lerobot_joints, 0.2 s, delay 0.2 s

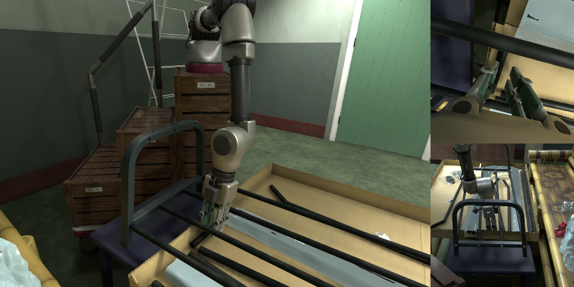R joints 85 81 85 -45 15 -86, 224 -702 43, -18 -7 -98, 70 -71 -8, 26. Camera 151 -1261 506, 13 93 -36, 99 -13 2
{"j1.pos": 84.6, "j2.pos": 81.1, "j3.pos": 85.0, "j4.pos": -45.5, "j5.pos": 15.3, "j6.pos": -85.6, "grip.pos": 23}

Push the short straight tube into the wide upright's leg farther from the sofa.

{"j1.pos": 83.4, "j2.pos": 83.2, "j3.pos": 80.6, "j4.pos": -39.8, "j5.pos": 17.1, "j6.pos": -90.4, "grip.pos": 24}
